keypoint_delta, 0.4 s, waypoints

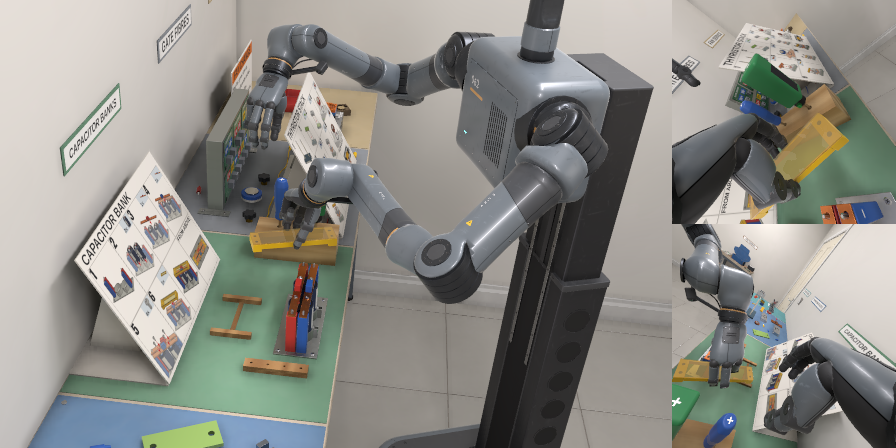R -102 755 1573, -6 98 -20, -33 -21 -92, 59, tips 17 9 124, 27 84 125, 6 84 125, -13 40 66. L -31 923 1454, -26 96 -8, 26 -1 -97, 41, tips 16 -17 123, 26 -74 125, 6 -74 124, -13 -40 59. Base. Camera 1056, 3 52 85, 100 -6 0

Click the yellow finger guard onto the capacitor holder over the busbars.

R500500500501501504498499496t500499500i500500500m500500500r500500500 L502476459532500499500499449t506455483i498524494m500524491r500499499 B500500500
